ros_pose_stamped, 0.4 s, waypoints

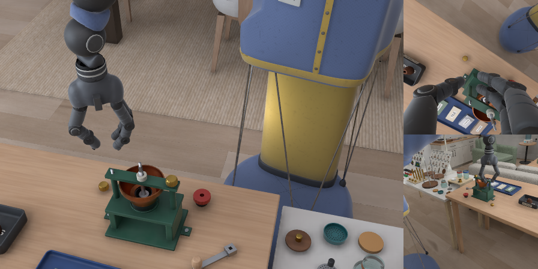R 697 -303 195, 0 0 -100, -62 78 1, 25, tips 0 -24 176, 15 23 178, -15 23 179. Camera 1332 227 925, -68 -31 -67, -41 91 0
pose: {position: {x: 0.6969, y: -0.3029, z: 0.1954}, orientation: {x: 0.331, y: -0.944, z: -0.003, w: 0.001}}
gripper: {position: 0.0251}
thumb: {thumb_x: 0.0000, thumb_y: -0.0242, thumb_z: 0.1761}
index: {index_x: 0.0152, index_y: 0.0233, index_z: 0.1778}
middle: {middle_x: -0.0152, middle_y: 0.0235, middle_z: 0.1786}

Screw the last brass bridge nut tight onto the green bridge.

pose: {position: {x: 0.6914, y: -0.3409, z: 0.1578}, orientation: {x: 0.559, y: -0.829, z: -0.001, w: 0.002}}
gripper: {position: 0.0252}
thumb: {thumb_x: 0.0000, thumb_y: -0.0238, thumb_z: 0.1761}
index: {index_x: 0.0152, index_y: 0.0231, index_z: 0.1778}
middle: {middle_x: -0.0152, middle_y: 0.0241, middle_z: 0.1787}
